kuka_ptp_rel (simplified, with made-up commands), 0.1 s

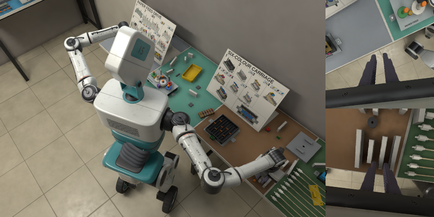R joints 82 138 -90 96 -84 83 -17, 43 -680 838, 1 0 -100, -44 -90 0, 19. L joints 116 49 -107 98 107 -91 2, 470 260 937, 0 0 -100, -69 -72 0, 19. Torso joints 272. Base. Camera -543 -473 2150, 50 27 -82, 40 -92 -6

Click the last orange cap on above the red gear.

R: PTP_REL {A1 0.36, A2 1.39, A3 0.93, A4 1.64, A5 -0.10, A6 1.14, A7 0.37}
R: GRIP(27.4)
